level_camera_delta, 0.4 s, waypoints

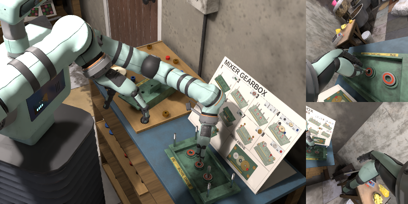R -63 536 589, 0 100 0, 93 0 -37, 81, tips 13 -10 103, 18 89 104, 3 90 105. L 163 929 801, 0 100 0, 21 0 98, 5, tips 12 -31 105, 20 -47 106, 5 -49 105. Base. Camera 1848, 0 65 76, 100 0 0

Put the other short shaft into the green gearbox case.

R500500500500500500500 L499513500500500500495t501494498i499503499m500502498
